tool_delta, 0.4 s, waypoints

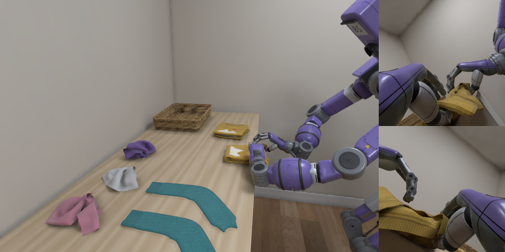R 324 489 1170, -87 42 24, -41 -91 11, 26, tips 15 25 124, 21 64 125, 4 68 125, -12 67 121. L 297 490 1069, 9 53 84, -5 85 -53, 31, tips 15 -23 124, 21 -70 125, 4 -68 125, -13 -68 121. Base. Camera 1333, -1 30 95, 100 3 0

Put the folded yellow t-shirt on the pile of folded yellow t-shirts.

R500495502502500500486t500508500i500492500m500494500r500494500 L500507500500500500486t500493500i500508500m500508500r500508500 B500500500
